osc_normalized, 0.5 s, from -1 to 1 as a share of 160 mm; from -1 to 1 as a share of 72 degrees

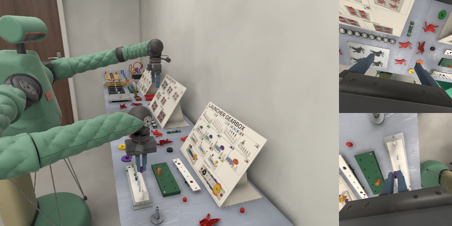R 555 -559 103, 1 -1 -100, -100 -4 -1, 11. L 728 -23 301, 0 0 -100, 0 -100 0, 110. Base. Camera 451 -1259 613, 27 89 -37, 96 -28 3

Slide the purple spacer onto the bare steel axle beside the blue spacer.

[-0.058, 0.021, -0.005, 0.000, 0.002, 0.002, 0.99, 0.005, -0.002, -0.003, 0.000, 0.000, 0.000, -1.00, 0.000, 0.000, 0.001]
